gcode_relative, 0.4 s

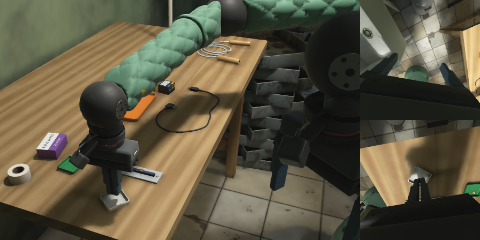R 1018 -255 796, -1 0 -100, 68 -74 -1, 5. L 890 131 1002, 0 0 -100, 0 -100 0, 110. Camera 1225 348 1356, -45 -72 -53, -85 52 1

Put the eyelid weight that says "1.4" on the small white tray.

T1 G91 G1 X1.3 Y0.9 Z-1.8 A-0.2 B-0.2 C0.0 S5.5
T2 G91 G1 X0.4 Y0.4 Z0.7
